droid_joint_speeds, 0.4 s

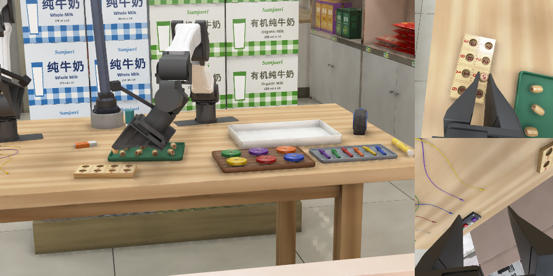R joints -8 -17 121 47 86 27, 339 -306 123, 48 1 -88, 48 83 27, 75. L joints 25 55 51 62 52 101, 483 -54 68, -12 -62 -78, -96 28 -8, 15. Camera 2077 -316 496, -93 28 -25, 30 95 -2

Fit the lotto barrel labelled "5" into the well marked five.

[0.00, 0.00, 0.00, 0.00, 0.00, 0.00, 0.00, -0.02, 0.00, 0.22, -0.22, -0.14, 0.28, 0.83]
